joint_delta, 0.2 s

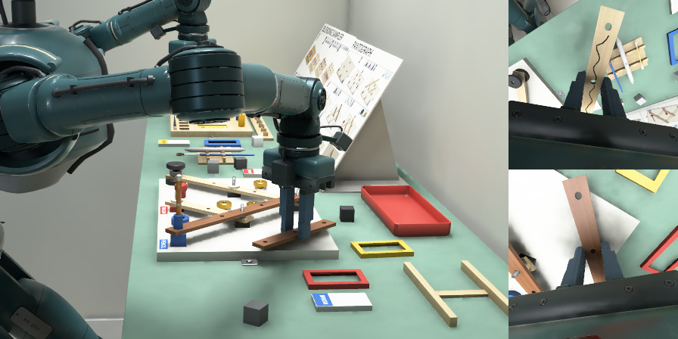R joints 106 36 -109 101 -79 79 22, 458 -143 23, 0 0 -100, 65 -76 0, 25. L joints 147 91 -120 120 103 -113 -8, 310 412 140, 0 0 -100, 64 77 0, 25. Torso joints 243. Base. Camera 260 -1401 442, 10 96 -25, 100 -10 2

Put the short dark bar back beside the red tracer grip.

R532492525502534537511494 L500500500500500500500494 B500500500
